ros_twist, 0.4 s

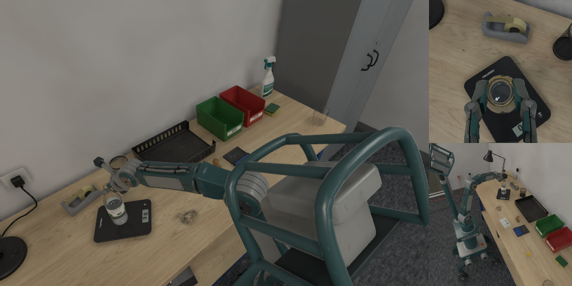R 606 285 223, 64 31 -71, 43 -90 0, 26. Base. Camera -91 415 996, 54 -50 -68, -68 -73 0

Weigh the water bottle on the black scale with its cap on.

twist: {linear: {x: -0.001, y: -0.001, z: -0.019}, angular: {x: 0.00, y: 0.00, z: 0.00}}
gripper: {position: 0.001}
cmd_vel: {linear: {x: 0.000, y: 0.000}, angular: {z: 0.000}}
